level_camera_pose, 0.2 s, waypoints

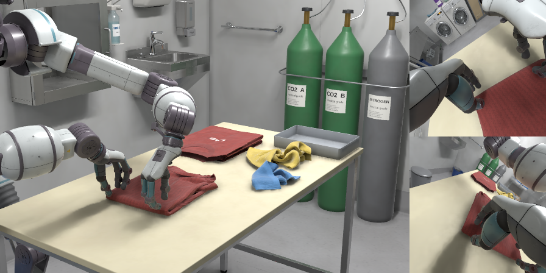R -294 709 1761, 8 99 13, 53 -15 83, 32, tips 21 32 153, 30 84 155, 6 84 154. L -142 710 1667, 8 99 13, 54 -15 83, 32, tips 21 -32 153, 30 -84 155, 6 -84 154. Base. Camera 764, 0 29 96, 100 0 0
R427677690508599513553485583032t500500500i500500500m500500500 L465678667508599513554485583032t500500500i500500500m500500500 B500500500

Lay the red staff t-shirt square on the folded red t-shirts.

R427682691509599513553485583032i500499500 L464682668509599513554484583032
